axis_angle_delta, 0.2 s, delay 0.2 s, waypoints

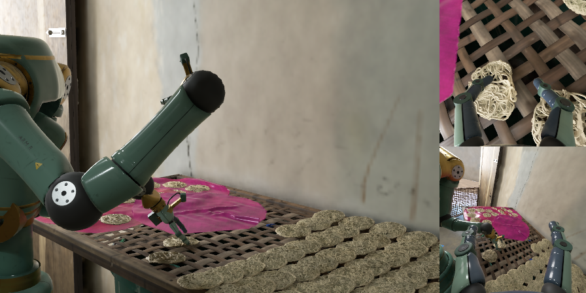R 379 -76 1169, -18 98 -7, 91 20 36, 83, tips 0 -50 96, 0 49 97. L 356 190 802, 61 21 -77, 16 -98 -14, 49, tips 0 31 96, 0 -29 97. Camera 438 -1083 1240, 0 99 -17, 100 0 2

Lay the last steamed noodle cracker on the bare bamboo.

right position: 0.0 0.0 0.0; rotation: -0.63 -0.78 -0.05 0.1
left position: -0.3 -1.3 6.7; rotation: -0.14 -0.09 0.99 0.1; gripper: 4.7; thumb: 0.0 -0.1 0.0; index: 0.0 -0.1 0.0
